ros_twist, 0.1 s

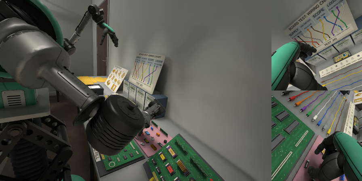R 447 -155 45, 0 0 -100, -1 100 0, 19, tips 15 23 124, 15 71 126, 6 43 74, -10 40 66, -21 39 59. L 450 264 498, 0 0 -100, -100 0 0, 96, tips 15 12 123, 21 -106 124, 4 -106 125, -13 -107 122, -28 -104 102. Base. Camera 79 -610 478, 56 77 -31, 82 -57 9

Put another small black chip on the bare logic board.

right_twist: {linear: {x: -0.006, y: -0.010, z: -0.055}, angular: {x: 0.00, y: 0.00, z: -0.04}}
right_gripper: {position: 0.020}
right_thumb: {thumb_x: 0.000, thumb_y: 0.000, thumb_z: 0.000}
right_index: {index_x: 0.000, index_y: 0.000, index_z: 0.000}
right_middle: {middle_x: 0.000, middle_y: 0.000, middle_z: 0.000}
right_ring: {ring_x: 0.000, ring_y: 0.000, ring_z: 0.000}
right_little: {little_x: 0.000, little_y: 0.000, little_z: 0.000}
left_twist: {linear: {x: 0.000, y: 0.000, z: 0.000}, angular: {x: 0.00, y: 0.00, z: 0.00}}
left_gripper: {position: 0.096}
left_thumb: {thumb_x: 0.000, thumb_y: 0.000, thumb_z: 0.000}
left_index: {index_x: 0.000, index_y: 0.000, index_z: 0.000}
left_middle: {middle_x: 0.000, middle_y: 0.000, middle_z: 0.000}
left_ring: {ring_x: 0.000, ring_y: 0.000, ring_z: 0.000}
left_little: {little_x: 0.000, little_y: 0.000, little_z: 0.000}
cmd_vel: {linear: {x: 0.000, y: 0.000}, angular: {z: 0.00}}
